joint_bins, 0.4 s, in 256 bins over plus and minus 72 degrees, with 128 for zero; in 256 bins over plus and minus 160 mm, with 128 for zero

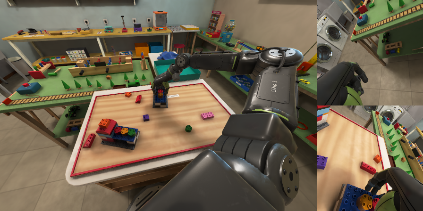R joints -47 109 40 101 115 -44 -24, 483 -345 92, 1 -1 -100, 77 64 0, 39, tips 14 18 124, 24 72 125, 5 73 125, -10 43 57, -22 41 52. L joints -37 132 22 95 97 -39 45, 548 374 130, -4 -1 -100, -99 -16 4, 33, tips 15 -14 110, 15 -80 111, 6 -44 74, -10 -41 66, -22 -40 59. Torso joints 314. Base. Head -36 45. Camera 88 -48 485, 57 -41 -71, -58 -81 0

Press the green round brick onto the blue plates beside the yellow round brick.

148 102 129 147 125 99 114 136 129 128 128 128 128 128 128 129 128 128 126 132 128 128 131 128 128 128 128 128 128 128 90 128 128 128 128 128 128 128 128 128 128 128 128 128 128 128 128 128 128 128 128 128
